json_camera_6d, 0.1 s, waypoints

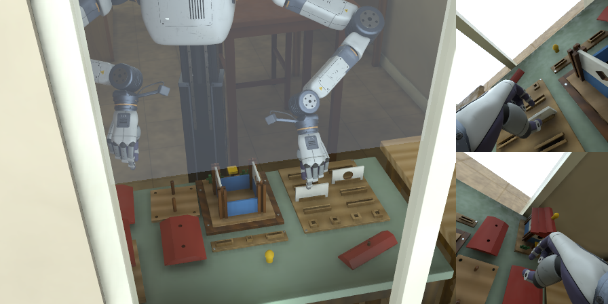R -253 24 1488, 4 82 58, -7 58 -81, 11, tips 15 28 125, 15 65 125, 6 43 74, -10 40 66, -21 39 59. L 226 82 1595, 4 82 57, -18 -56 81, 17, tips 15 -24 124, 15 -69 125, 6 -43 74, -10 -41 66, -22 -39 60. Base. Camera 1066, -4 -82 -57
{"right": {"position": [-0.253, 0.024, 1.488], "rotation": [0.997, 0.006, -0.077, -0.067, 0.577, -0.814], "gripper": 0.011, "thumb": [0.015, 0.028, 0.125], "index": [0.015, 0.065, 0.125], "middle": [0.006, 0.043, 0.074], "ring": [-0.010, 0.040, 0.066], "little": [-0.021, 0.039, 0.059]}, "left": {"position": [0.226, 0.082, 1.595], "rotation": [-0.984, 0.131, -0.124, -0.177, -0.560, 0.809], "gripper": 0.017, "thumb": [0.015, -0.024, 0.124], "index": [0.015, -0.069, 0.125], "middle": [0.006, -0.043, 0.074], "ring": [-0.010, -0.041, 0.066], "little": [-0.022, -0.039, 0.060]}, "base": [0.000, 0.000, 0.000]}

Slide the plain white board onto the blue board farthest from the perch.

{"right": {"position": [-0.253, 0.025, 1.488], "rotation": [0.997, 0.006, -0.074, -0.064, 0.578, -0.814], "gripper": 0.012, "thumb": [0.015, 0.028, 0.125], "index": [0.015, 0.065, 0.125], "middle": [0.006, 0.043, 0.072], "ring": [-0.010, 0.040, 0.066], "little": [-0.021, 0.039, 0.059]}, "left": {"position": [0.226, 0.081, 1.595], "rotation": [-0.984, 0.134, -0.117, -0.172, -0.559, 0.811], "gripper": 0.016, "thumb": [0.016, -0.025, 0.124], "index": [0.015, -0.069, 0.126], "middle": [0.006, -0.044, 0.075], "ring": [-0.010, -0.040, 0.065], "little": [-0.021, -0.039, 0.059]}, "base": [0.000, 0.000, 0.000]}
